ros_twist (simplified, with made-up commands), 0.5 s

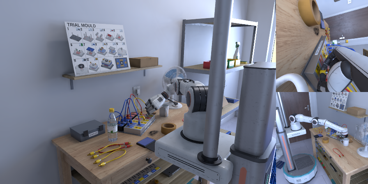R 673 -359 46, 61 26 -75, -31 95 8, 0, tips 21 52 153, 26 81 156, 9 64 89, -15 61 79, -32 59 72. Base. Camera -324 842 641, 65 -71 -25, -74 -68 0

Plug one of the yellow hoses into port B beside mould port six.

twist: {linear: {x: 0.006, y: 0.003, z: 0.025}, angular: {x: 0.00, y: 0.00, z: 0.00}}
gripper: {position: 0.000}
thumb: {thumb_x: 0.000, thumb_y: 0.000, thumb_z: 0.000}
index: {index_x: 0.000, index_y: 0.000, index_z: 0.000}
middle: {middle_x: 0.000, middle_y: 0.000, middle_z: 0.000}
ring: {ring_x: 0.000, ring_y: 0.000, ring_z: 0.000}
little: {little_x: 0.000, little_y: 0.000, little_z: 0.000}
cmd_vel: {linear: {x: 0.000, y: 0.000}, angular: {z: 0.000}}
